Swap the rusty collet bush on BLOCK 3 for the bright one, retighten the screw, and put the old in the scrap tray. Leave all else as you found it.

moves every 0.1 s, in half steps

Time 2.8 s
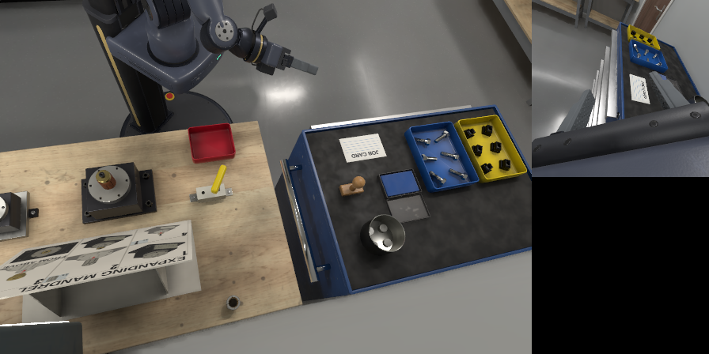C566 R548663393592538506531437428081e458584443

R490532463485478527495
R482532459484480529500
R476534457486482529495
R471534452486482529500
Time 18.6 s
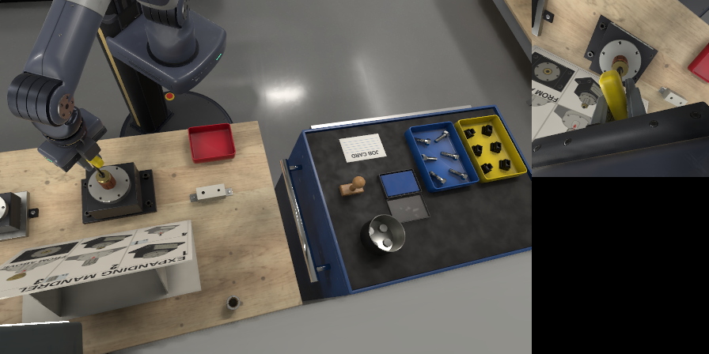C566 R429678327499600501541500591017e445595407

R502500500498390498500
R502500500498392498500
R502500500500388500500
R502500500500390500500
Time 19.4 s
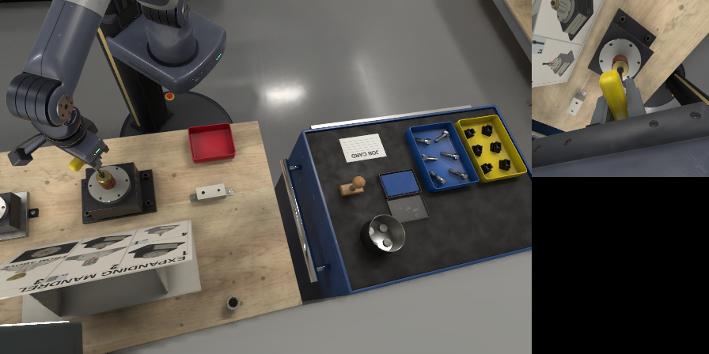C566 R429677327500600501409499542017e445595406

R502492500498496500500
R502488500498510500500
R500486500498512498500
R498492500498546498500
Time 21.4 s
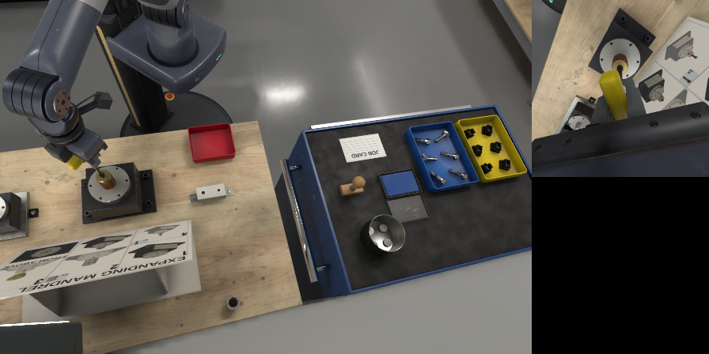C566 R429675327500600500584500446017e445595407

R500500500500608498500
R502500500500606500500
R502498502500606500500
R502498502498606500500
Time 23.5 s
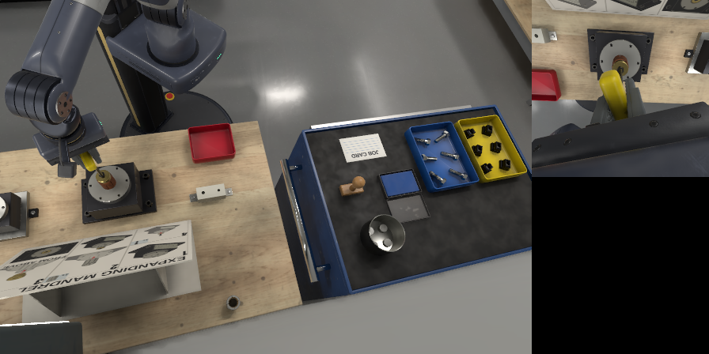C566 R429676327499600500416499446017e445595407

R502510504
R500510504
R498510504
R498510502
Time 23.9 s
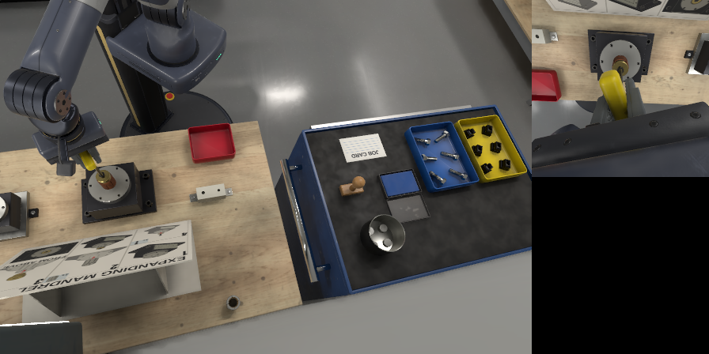C566 R429676327500600499416500446017e445595407

R498510500
R498510498
R500510498
R502510498
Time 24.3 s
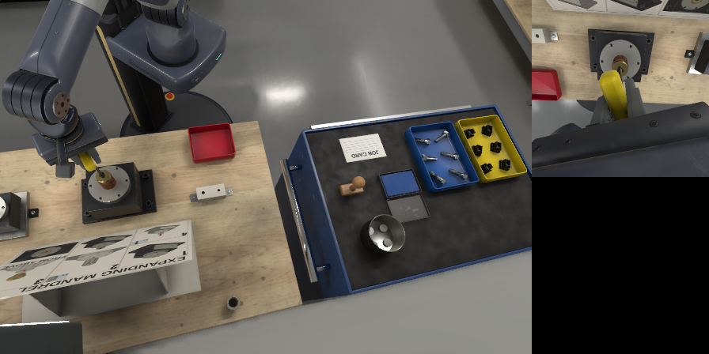C566 R429676327500600500416500446017e445595407

R504510498
R506510500
R504510502
R500510502
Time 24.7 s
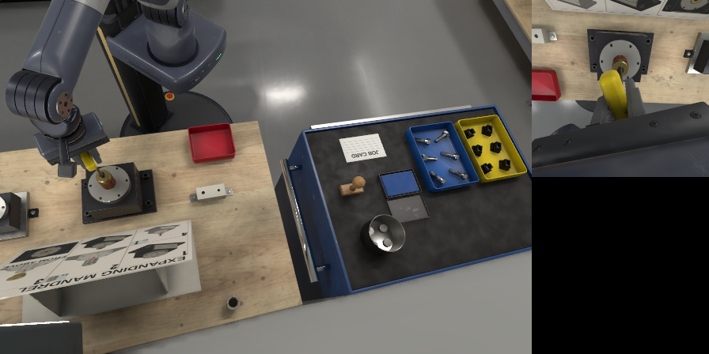C566 R429676327499600499416499446017e445595407

hold
hold
hold
R502510502502476500500
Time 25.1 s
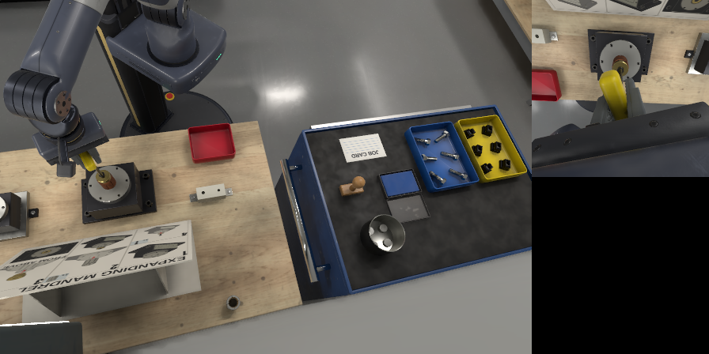C566 R429676327500600499417500444017e445595407

R502510502502452500500
R500510502500444500500
R500510502500444500500
R500510502502444500500
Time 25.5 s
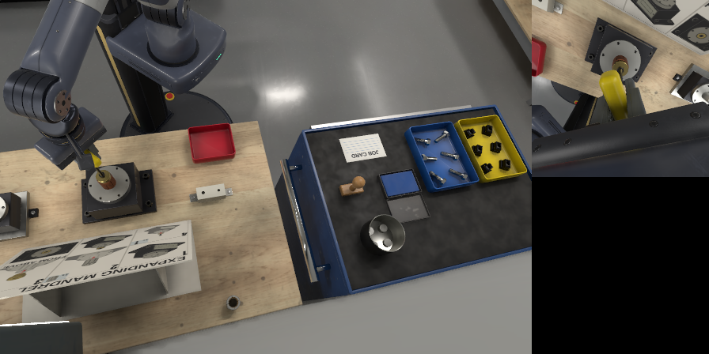C566 R429676327500600499446500416017e445595407

R500510500502444502500
R500510500502444502500
R500510502500444502500
R500510502500442500500
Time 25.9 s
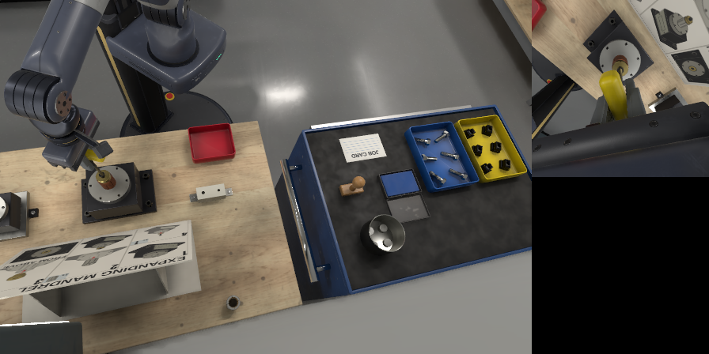C566 R429676327500600499485499401017e445595407

R500510500500446500500
R500510500502466500500
hold
R500510500500496502500
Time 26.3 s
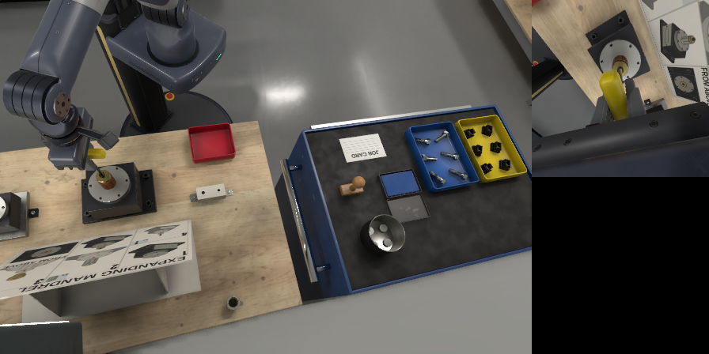C566 R429676327501600500505500400017e445595407

hold
hold
R502510498500500500500
R504510498
R506510500
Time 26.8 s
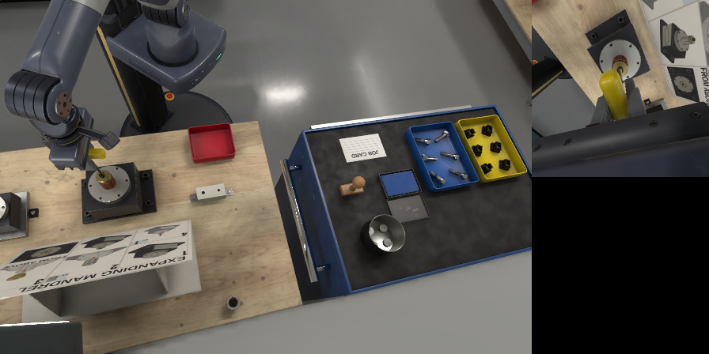C566 R429676327500600500505500400017e445595407

R504510504
R502510506
R498510508
R494510506
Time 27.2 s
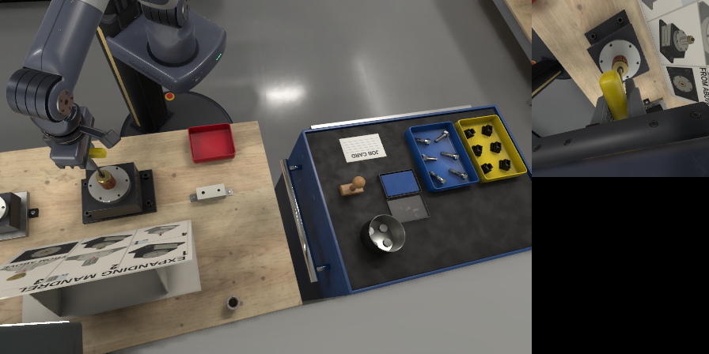C566 R429676327500600499505499400017e445594408

R492510502
R494510498
R496510496
R500510494
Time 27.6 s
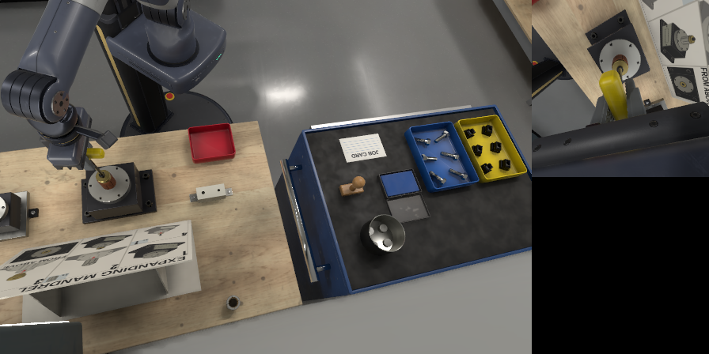C566 R429676327501600500505500400017e445595407

R504510494
R506510496
R508510500
R506510502
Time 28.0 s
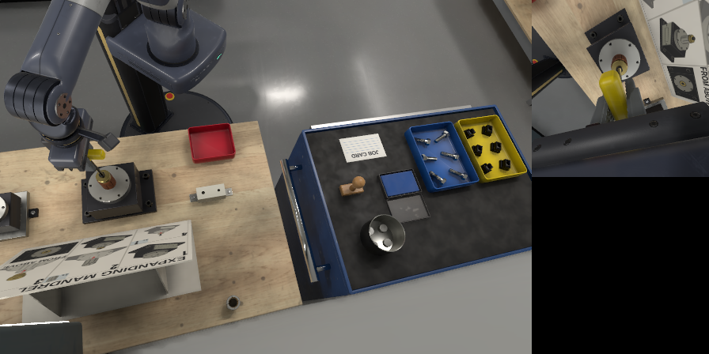C566 R429676327499600500505500400017e445595406

R502510504
hold
R500510502
hold
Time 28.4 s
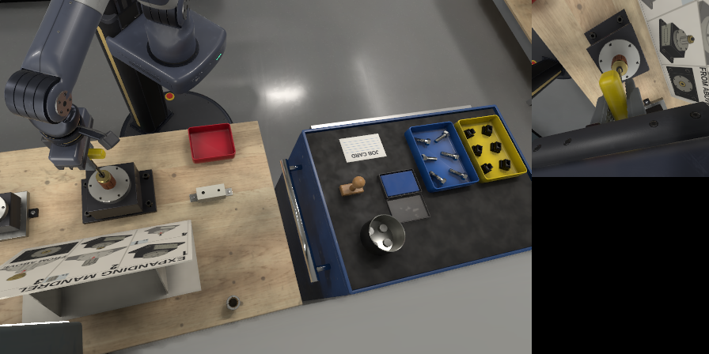C566 R429676327500600499505499400017e445595407

hold
R502510502502476500500
R502510502502452500500
R502510502500444500500
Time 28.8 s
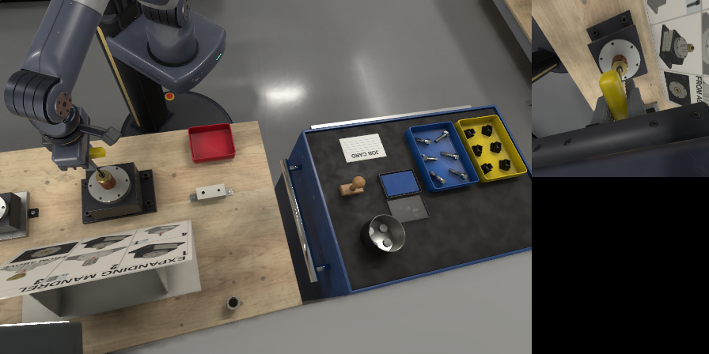C566 R429676327500600500521500402017e445595407

R500510502500442500500
R500510502502442500500
R500510500502444500500
R500510502502444502500
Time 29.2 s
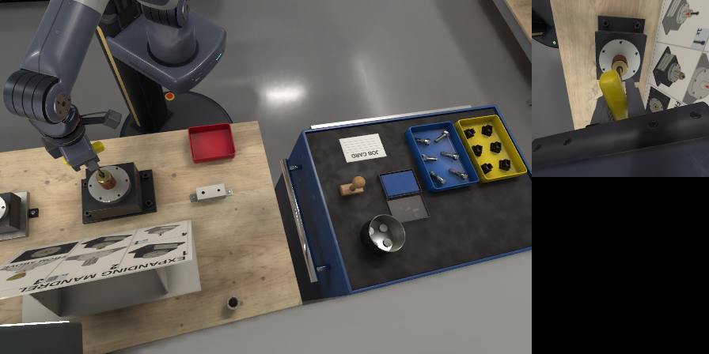C566 R429676327500600500560500420017e445595407

R500510502500444502500
R500510502500444500500
R500510500500448500500
R500510500500466502500
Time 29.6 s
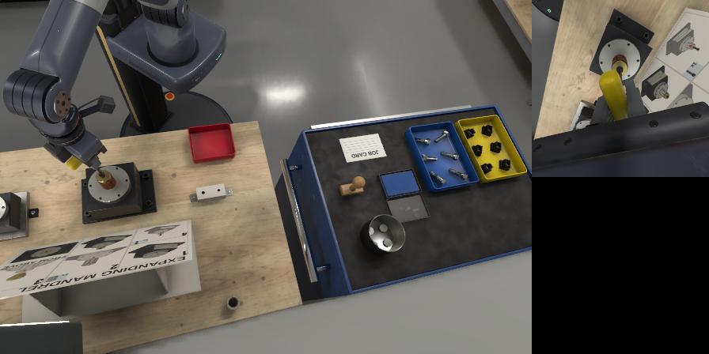C566 R429676327501600500586499449017e445595407

hold
R500510500500496500500
hold
hold
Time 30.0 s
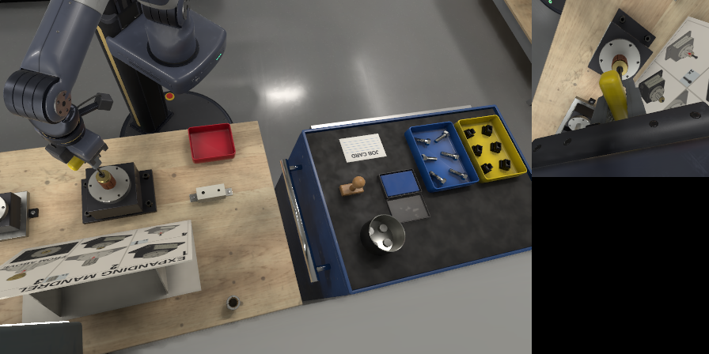C566 R429676327500600500589500455017e445595407

R500498500
R500486500
R500476500
R502474502500506500500
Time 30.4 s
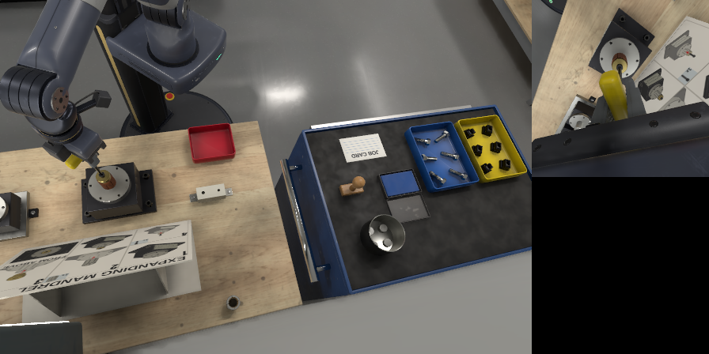C566 R429673327500600500589500454017e445595408

R502484502500540500500
R500494502500574500500
R500498502500588500500
R500500502500592500500
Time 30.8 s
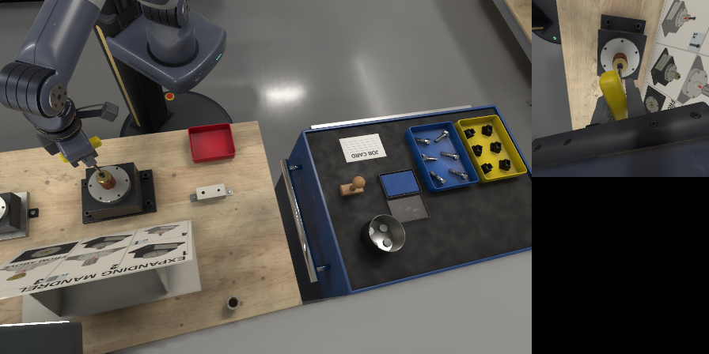C566 R429672327500600500552500415017e445594408

R500500500500592500500
R500500500500592498500
R502498502498592498500
R502498502500592500500
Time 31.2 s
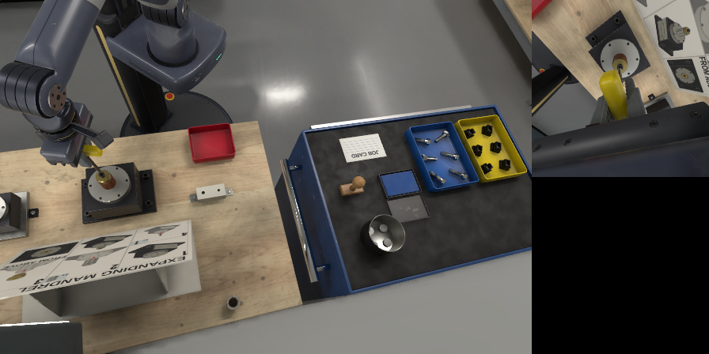C566 R429672327500600500486500401017e445594408

R500498502500592500500
R500500500500592500500
R500500502500590500500
R502500502500586500500
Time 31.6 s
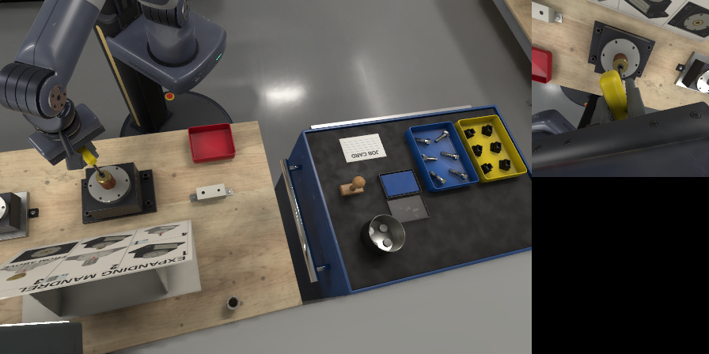C566 R429672327500600500426500433017e445595408

R502498502500554500500
R500498500
hold
R500500502500500500500
hold
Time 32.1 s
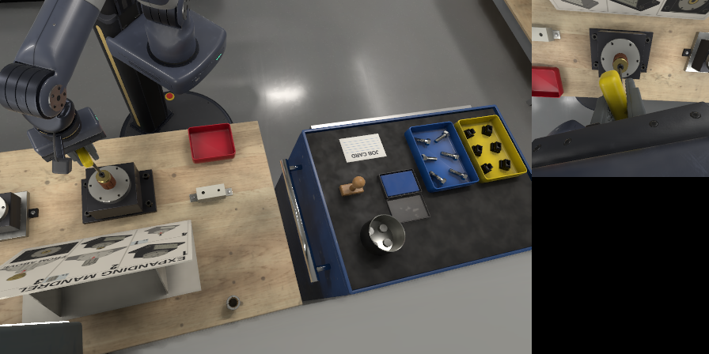C566 R429672327500600500416500445017e445595408

hold
R500508502
R500516502500502500500
R500518502
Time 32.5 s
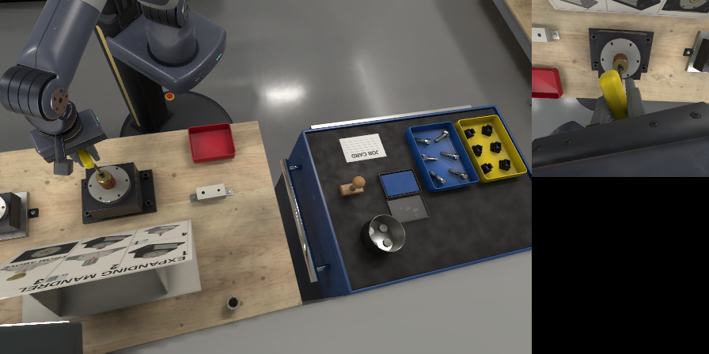C566 R429674327500600500416500446017e445595407

R500514502
R500510502
R500508502
R500506502
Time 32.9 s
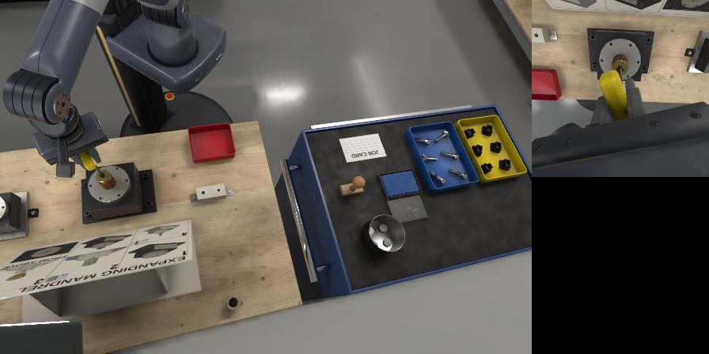C566 R429677327500600500416500446017e445595407

R502506502
hold
hold
hold
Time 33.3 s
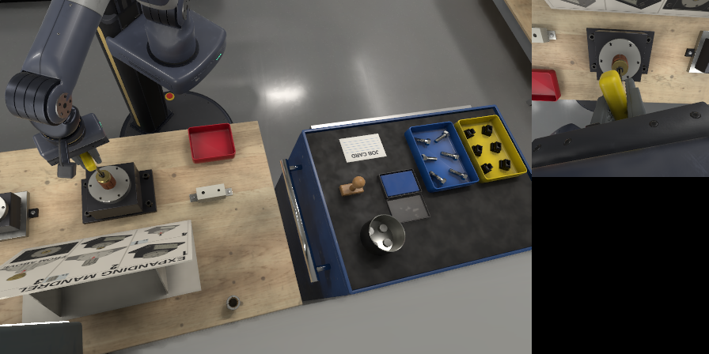C566 R429677327500600500416500446017e445595407

R502500500500484500500
R504500500500464500500
R504500500500434500500
R502500500500410498500
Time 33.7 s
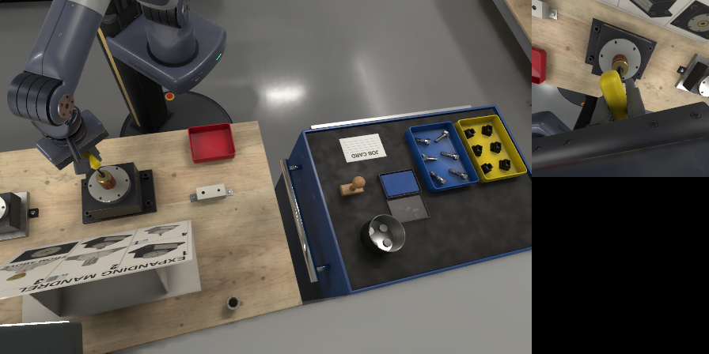C566 R429677327499600500441500419017e445595407

R502500500500396498500
R502500500500394498500
R504500500500396498500
R504500500500396498500
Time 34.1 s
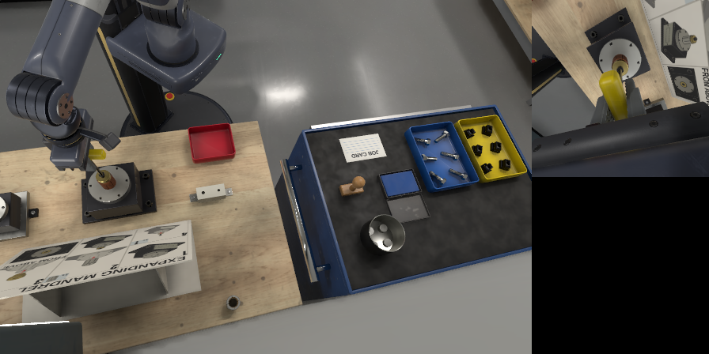C566 R429677327499600500516500401017e445595407

R504500500500394498500
R502500502500394498500
R502500502500392498500
R502500502500396500500
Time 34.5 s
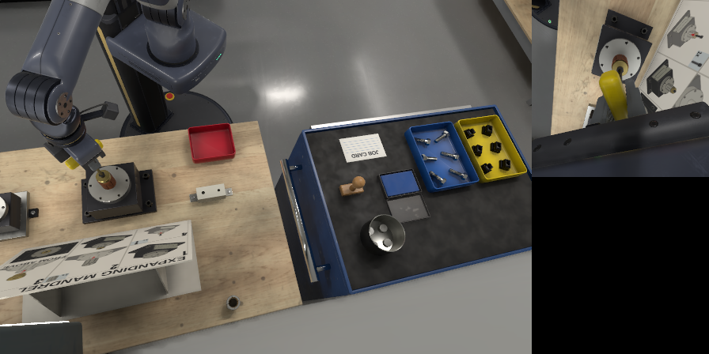C566 R429677327500600499582500442017e445595407

R502500502502394500500
R502500502502392500500
R502500502502394500500
R502500502500394500500
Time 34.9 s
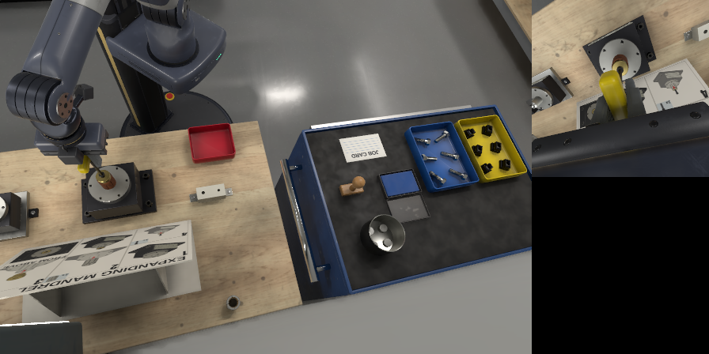C566 R429677327500600500598500518017e445595407

R502500502500396500500
R502500502500394500500
R500500500502394500500
R500500500502392500500
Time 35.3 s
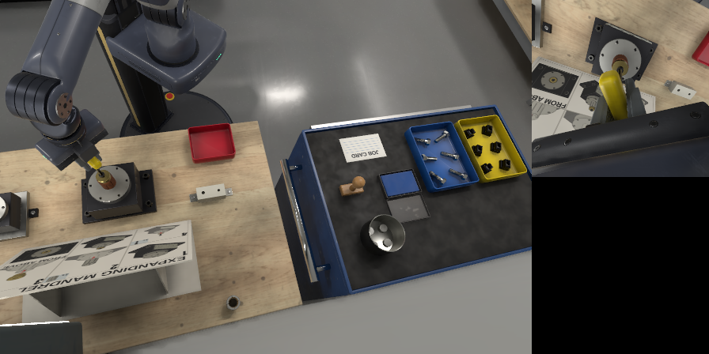C566 R429677327500600500556499583017e445595407

R500500502500394500500
R502500502498392502500
R502500500498396502500
R500500500500396500500
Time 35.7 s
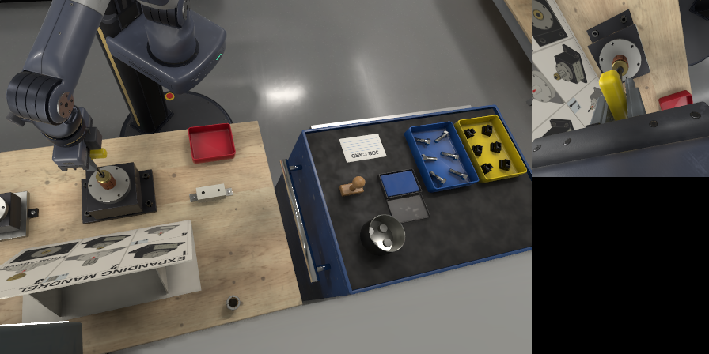C566 R429677327500600500478500598017e445595407

R500500500500396500500
R500500500500396500500
R502500500500396500500
R502500500498404500500
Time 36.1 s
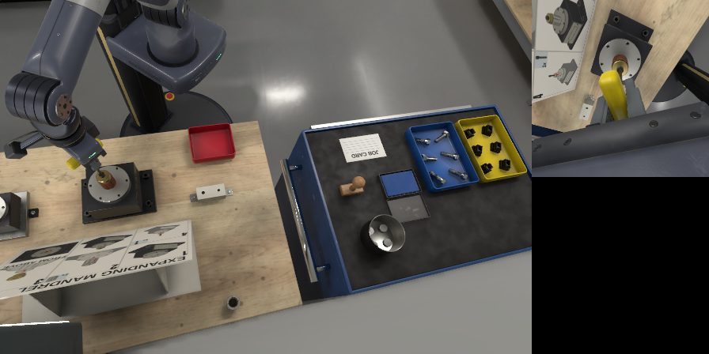C566 R429677327500600501416499554017e445595406

R502496500
R500492500498496500500
R500480500500510500500
R498472502498512500500
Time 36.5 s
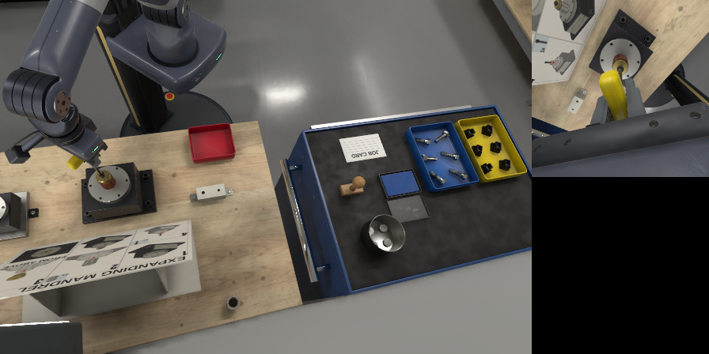C566 R429675327500600500411500546017e445595407

R498482504498546500500
R500492502500586498500
R502498500500604498500
R500500502500606500500
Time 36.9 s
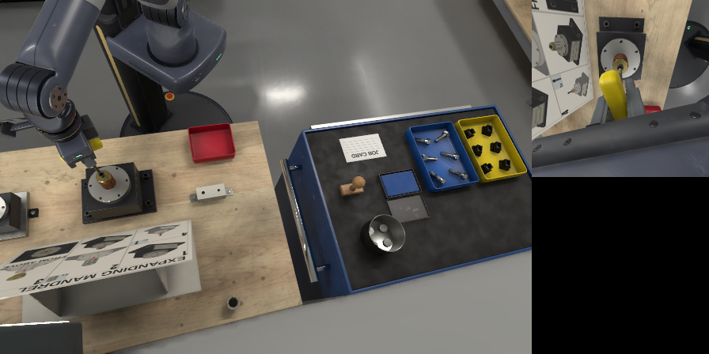C566 R429673327500600500455500590017e445594408

R500500502500604500500
R500498502500606500500
R502498500500604500500
R502498500500608500500
